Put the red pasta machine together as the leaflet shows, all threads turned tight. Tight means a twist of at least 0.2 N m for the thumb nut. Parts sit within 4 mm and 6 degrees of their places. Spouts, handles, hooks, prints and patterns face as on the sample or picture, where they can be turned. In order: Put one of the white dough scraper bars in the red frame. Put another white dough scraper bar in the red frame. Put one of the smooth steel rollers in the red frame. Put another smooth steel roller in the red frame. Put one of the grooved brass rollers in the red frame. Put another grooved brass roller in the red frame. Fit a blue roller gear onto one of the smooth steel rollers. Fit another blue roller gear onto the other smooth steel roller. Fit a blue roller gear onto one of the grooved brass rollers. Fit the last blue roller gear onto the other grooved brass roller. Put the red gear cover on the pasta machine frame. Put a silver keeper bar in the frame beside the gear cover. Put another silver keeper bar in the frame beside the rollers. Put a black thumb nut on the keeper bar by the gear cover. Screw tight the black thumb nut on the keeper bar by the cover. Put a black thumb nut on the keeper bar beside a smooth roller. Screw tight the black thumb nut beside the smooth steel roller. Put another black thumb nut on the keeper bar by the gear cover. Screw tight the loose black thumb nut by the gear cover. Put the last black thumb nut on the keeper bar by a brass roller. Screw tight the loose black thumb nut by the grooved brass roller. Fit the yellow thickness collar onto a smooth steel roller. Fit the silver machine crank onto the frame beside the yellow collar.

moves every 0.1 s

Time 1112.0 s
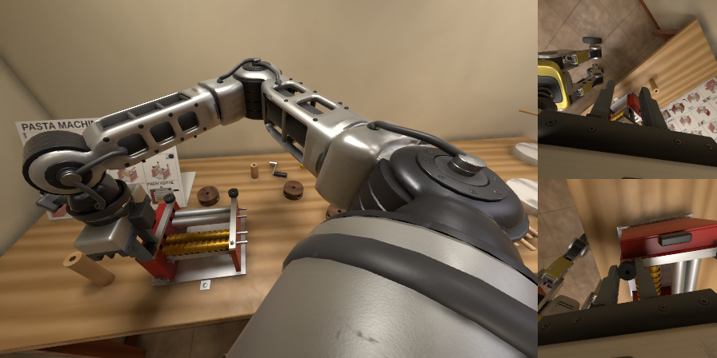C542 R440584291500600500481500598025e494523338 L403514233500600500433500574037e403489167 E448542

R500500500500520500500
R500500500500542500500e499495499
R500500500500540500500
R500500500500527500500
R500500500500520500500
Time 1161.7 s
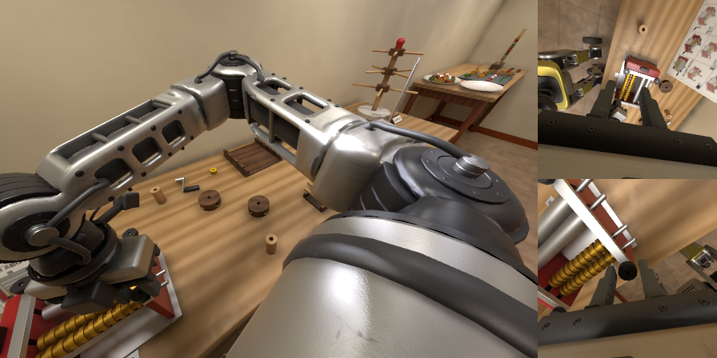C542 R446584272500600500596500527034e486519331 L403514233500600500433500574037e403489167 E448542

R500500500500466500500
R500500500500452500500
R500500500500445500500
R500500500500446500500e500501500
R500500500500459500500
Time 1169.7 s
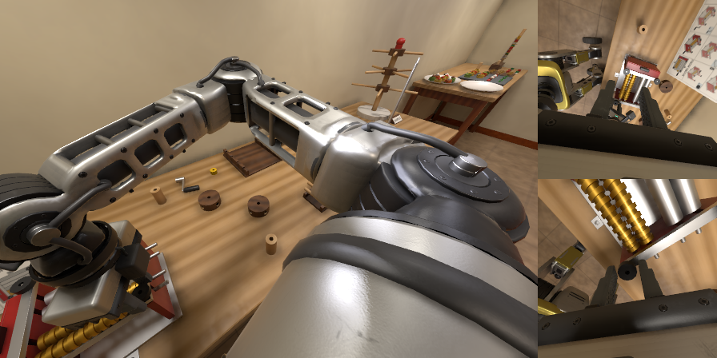C542 R446584272500600499465500594026e486522332 L403514233500600500433500574037e403489167 E448542

R500500500501490500500
R500500500501520500500
R500500500500544500500
R500500500500555500500e501496501
R500500500500557500500
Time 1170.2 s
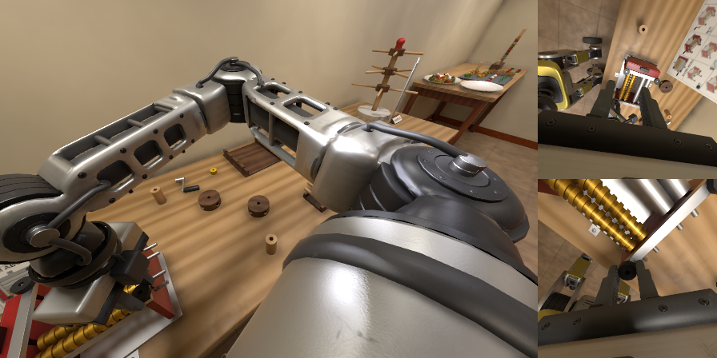C542 R446584272500600500506500600026e486521332 L403514233500600500433500574037e403489167 E448542

R500500500500557500500
R500500500500557500500
R500500500500557500500e500495499
R500500500500557500500
R500500500500557500500
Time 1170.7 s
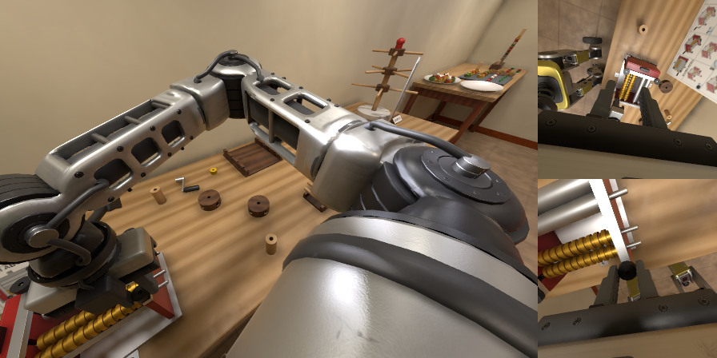C542 R446584272500600500590500544026e486519331 L403514233500600500433500574037e403489167 E448542

R500500500500558500500
R500500500500558500500
R500500500500557500500e500494499
R500500500500557500500
R500500500500557500500
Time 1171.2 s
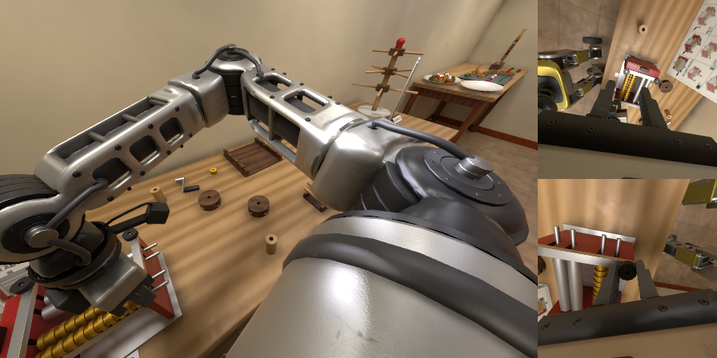C542 R446584272500600500582500443026e486517331 L403514233500600500433500574037e403489167 E448542

R500500500500557500500
R500500500500557500500
R500500500500557500500e500494499
R500500500500557500500
R500500500500557500500
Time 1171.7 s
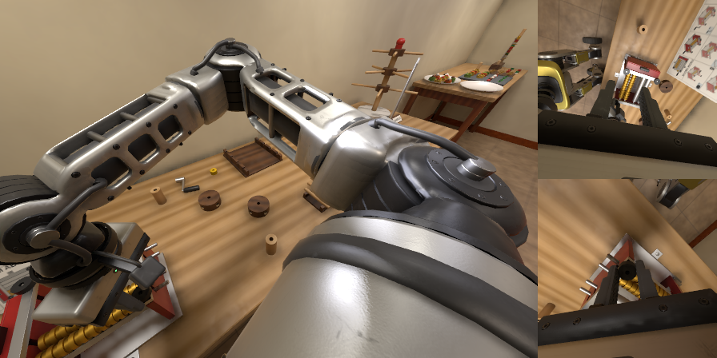C542 R446584272500600500491500400026e486515331 L403515233500600500433500574037e403489167 E448542

R500500500500558500500
R500500500500558500500
R500500500500557500500e500492498
R500500500500557500500
R500500500500557500500
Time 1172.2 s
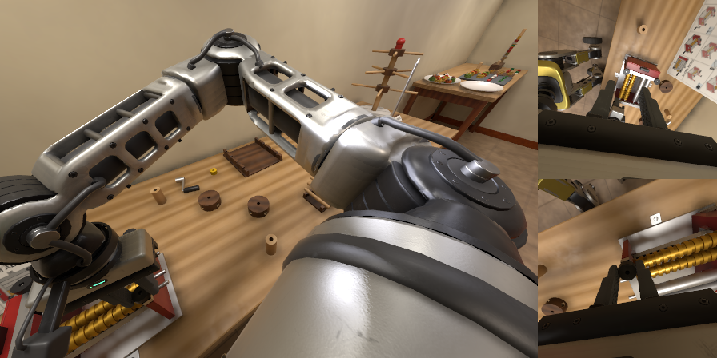C542 R446585272500600500408500460026e486513330 L403515233500600500433500574037e403489167 E448542

R500500500500557500500
R500500500500553500500
R500500500500534500500
hold
R500500500500502500500
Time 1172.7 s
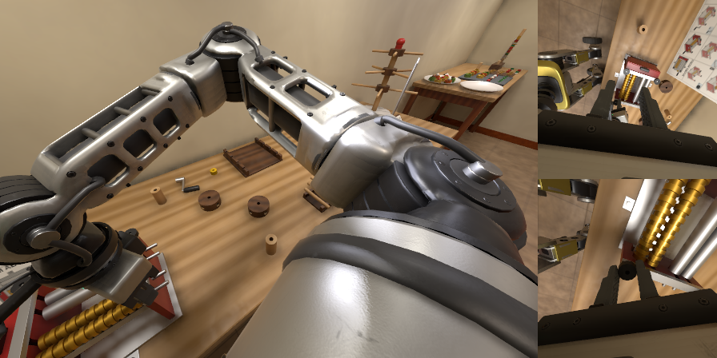C542 R446585272500600500405500530026e486511329 L403515233500600500433500574037e403489167 E448542

hold
R500500500500500500510
R500500500500499500508
R500500500500494500500
R500500500500475500500
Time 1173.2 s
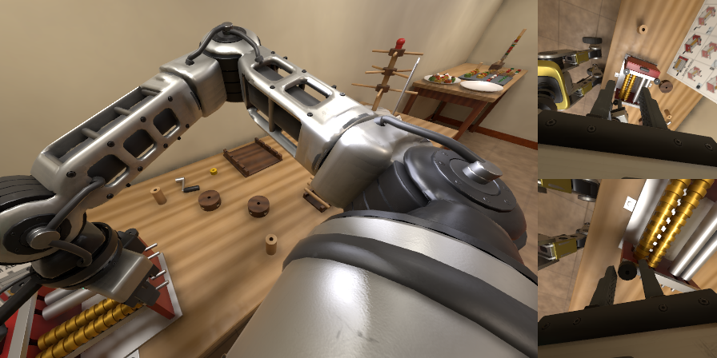C542 R446585272500600500403500523034e486511329 L403515233500600500433500574037e403489167 E448542

R500500501500455500500
R500500501500446500500e500503500
R500500500500444500500
R500500500500443500500
R500500500500443500500
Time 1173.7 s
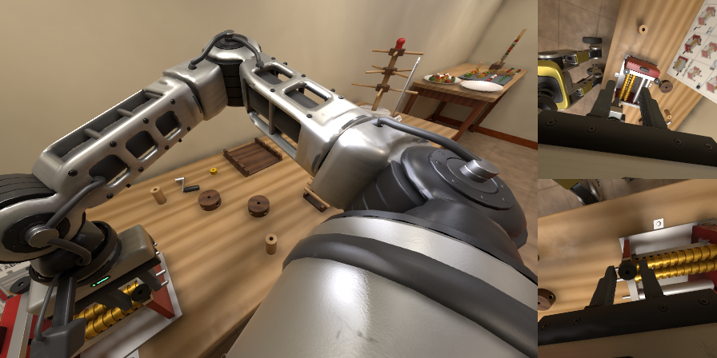C542 R446584272500600500429500430034e486513330 L403514233500600500433500574037e403489167 E448542

R500500500500443500500
R500500500500443500500
R499500500500444500500e500502501
R500501500500444500500
R500500500500443500500
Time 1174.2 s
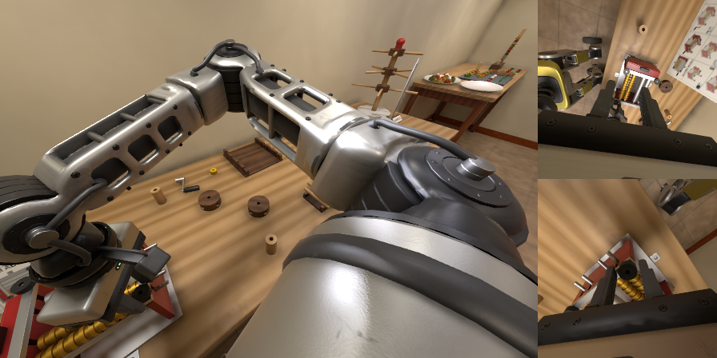C542 R446585272500600500525500403034e486516331 L403515233500600500433500574037e403489167 E448542

R500500500500443500500
R500500500500443500500
R500500500500443500500
R500500500500444500500e500501500
R500500500500444500500
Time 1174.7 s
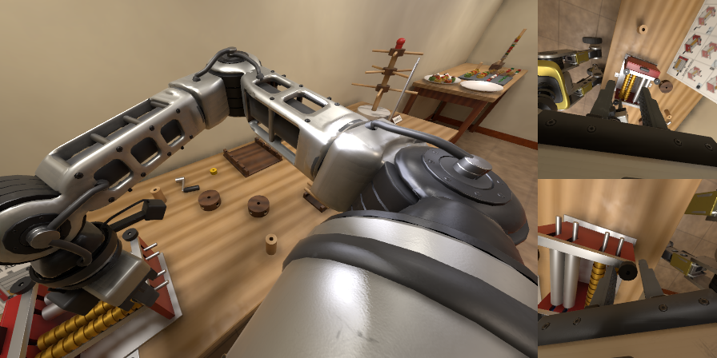C542 R446584272500600500596500473034e486518331 L403515233500600500433500574037e403489167 E448542

R500500500500443500500
R500500500500443500500
R500500500500443500500
R500500500500443500500
R500500500500444499500e499501499
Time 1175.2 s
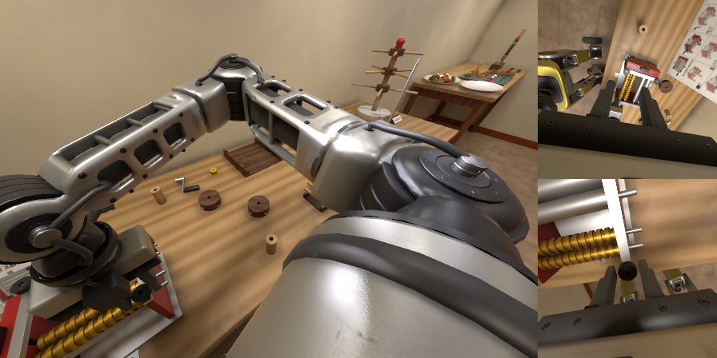C542 R446584272500600500571500571034e486520332 L403514233500600500433500574037e403489167 E448542

R500500500500444499500
R500500500500443500500
R500500500500443500500
R500500500500443500500
R500500500500447500466e500499500
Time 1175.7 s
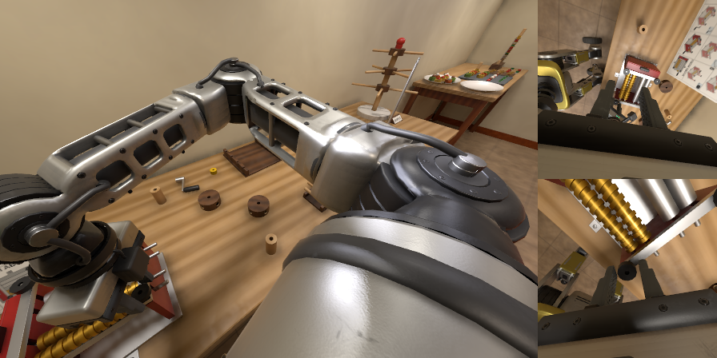C542 R446584272500600500474500597033e486522332 L403514233500600500433500574037e403489167 E448542

R500500500500466500500
R500500500500490500500
R500500500500520500500
R500500500500544500500
R500500500500555500500
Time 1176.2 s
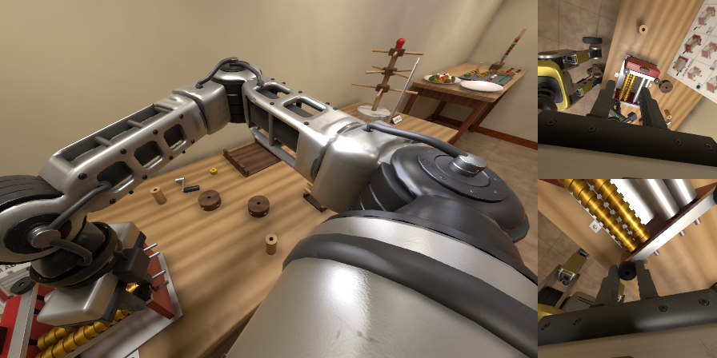C542 R446585272500600500496500600025e486522332 L403515233500600500433500574037e403489167 E448542

R500500500500557500500
R500500500500557500500e500494499
R500500500500557500500
R500500500500557500500
R500500500500557500500
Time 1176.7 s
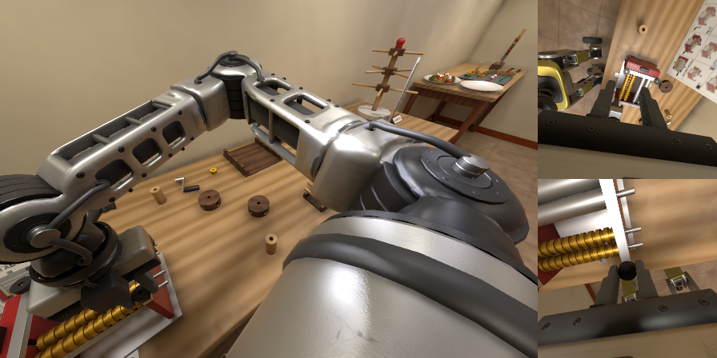C542 R446584272500600500585500553025e486520331 L403514233500600500433500574037e403489167 E448542

R500500500500557500500
R500500500500557500500
R500500500500557500500
R500500500500557500500e500494499
R500500500500557500500
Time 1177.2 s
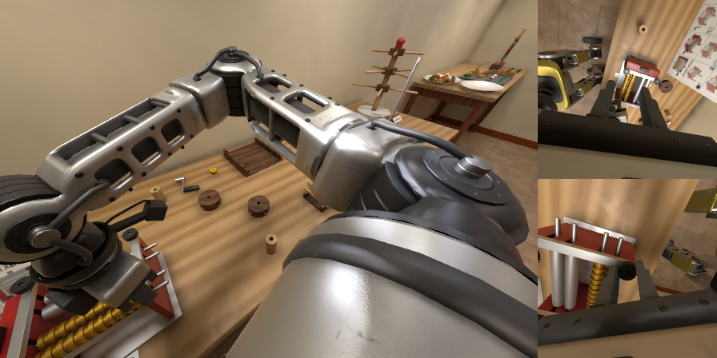C542 R446584272500600500588500452025e486518331 L403514233500600500433500574037e403489167 E448542

R500500500500557500500
R500500500500557500500
R500500500500557500500
R500500500500558500500e500494499
R500500500500558500500
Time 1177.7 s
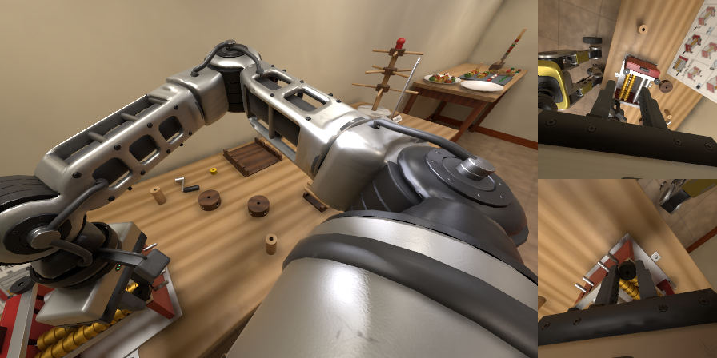C542 R446584272500600500501500400025e486516331 L403514233500600500433500574037e403489167 E448542

R500500500500557500500
R500500500500557500500
R500500500500557500500e500494499
R500500500500557500500
R500500501500557500500
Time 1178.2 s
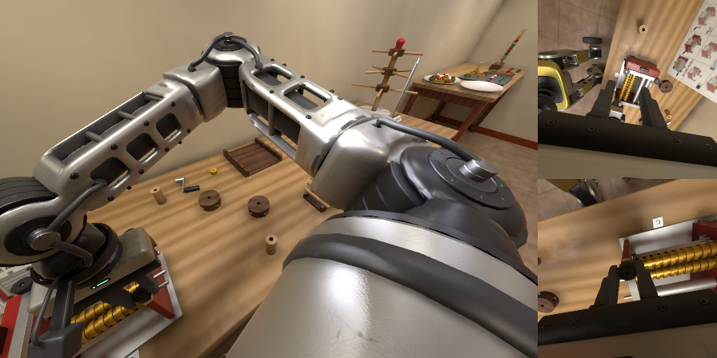C542 R446585272500600500413500450025e485514330 L403515233500600500433500574037e403489167 E448542

R500500501500557500500
R500500501500557500500e501494499
R500500501500553500500
R500500501500534500500
hold
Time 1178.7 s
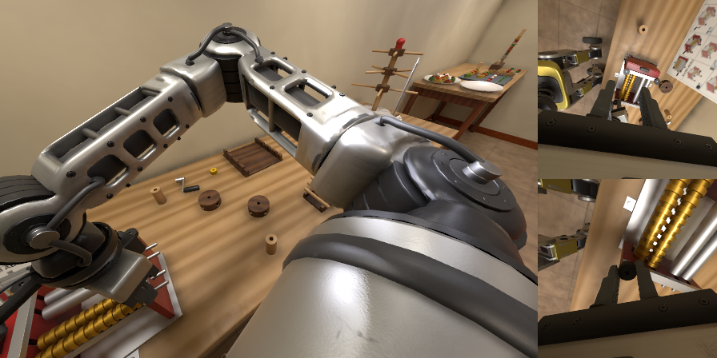C542 R446585272500600500404500530025e486511329 L403514233500600500433500574037e403489167 E448542

R500500501500502500500
hold
R500500501500500500510
R500500501500499500509
R500500501500494500500
R500500501500475500500
R500500501500455500500
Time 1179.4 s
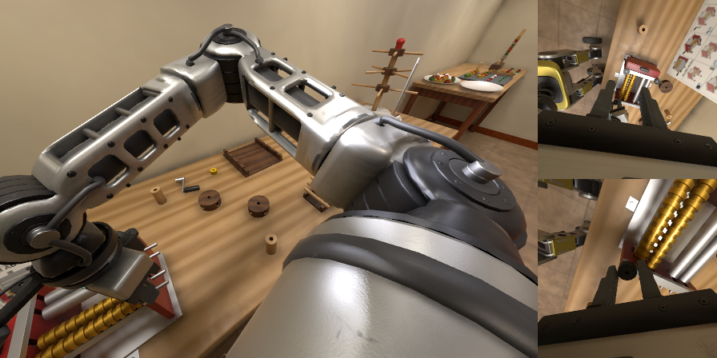C542 R446585272500600500401500515034e486512330 L403514233500600500433500574037e403489167 E448542

R500500500500445500500e500503501
R500500499500443501500
R500500499500443501500
R500500500500443500500
R500500500500443500500
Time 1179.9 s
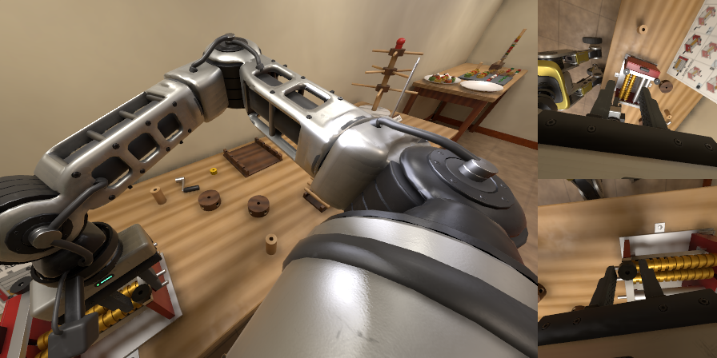C542 R446585272500600500429500430034e486515330 L403514233500600500433500574037e403489167 E448542

R500500500500444500500
R500500500500444500500e499502499
R500500500500443500500
R500500500500443500500
R500500500500443500500
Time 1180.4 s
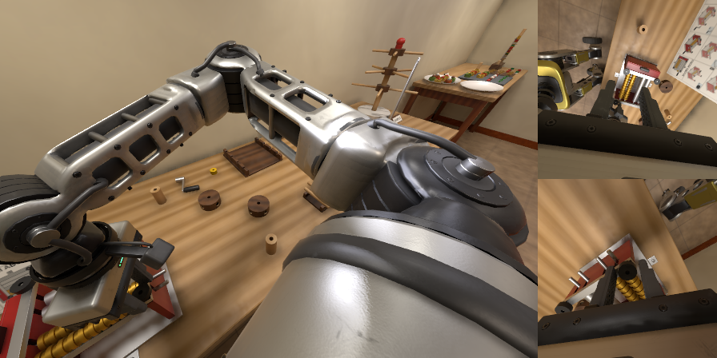C542 R446584272500600500536500407034e486517331 L403514233500600500433500574037e403489167 E448542

R500500500500443500500
R500500500500444500500
R500500500500444500500e500501500
R500500500500443500500
R500500500500443500500
